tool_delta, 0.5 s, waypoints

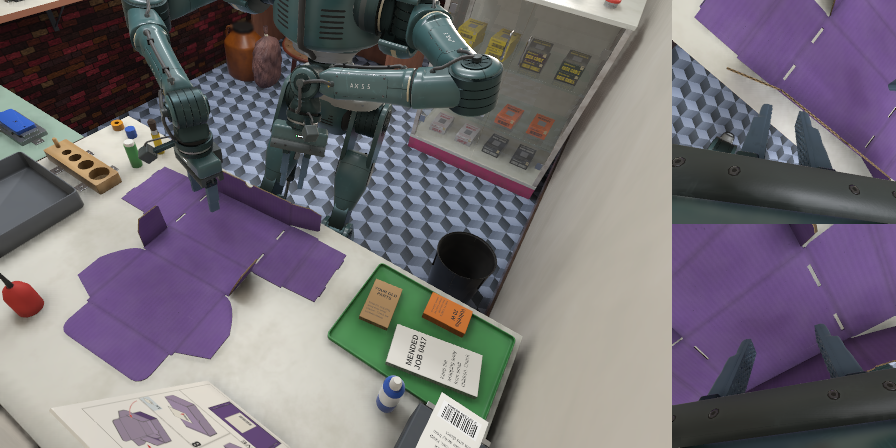R -230 609 607, -1 100 -2, -65 0 76, 65. L -49 586 642, -14 93 -35, -99 -13 6, 27. Base. Camera 1495, 6 74 67, 100 -8 0

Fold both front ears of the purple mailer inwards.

R462587485498515577486 L522473509521496433514 B500500500
